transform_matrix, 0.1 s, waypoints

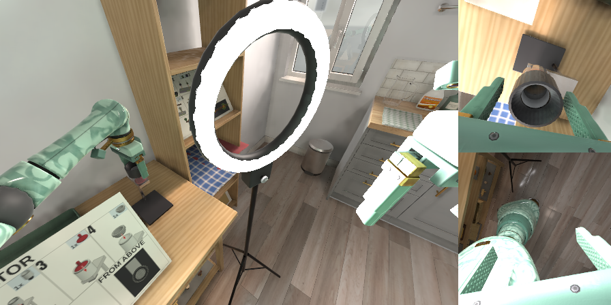R 236 -227 483, 0 0 -100, 0 -100 0, 110. L 564 323 239, -1 1 -100, 52 85 0, 82. Base. Camera 123 -1 666, 78 -1 -62, -1 -100 0
right matrix: 1.000 0.000 0.005 0.236 0.000 -1.000 0.000 -0.227 0.005 0.000 -1.000 0.483; gripper: 0.110
left matrix: -0.851 0.525 -0.015 0.564 0.525 0.851 0.008 0.323 0.017 -0.001 -1.000 0.239; gripper: 0.082
base: 0.000 0.000 0.000

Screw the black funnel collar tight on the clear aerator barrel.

right matrix: 1.000 0.000 -0.001 0.235 0.000 -1.000 0.000 -0.227 -0.001 0.000 -1.000 0.482
left matrix: -0.851 0.525 -0.011 0.563 0.525 0.851 0.010 0.322 0.015 0.002 -1.000 0.241
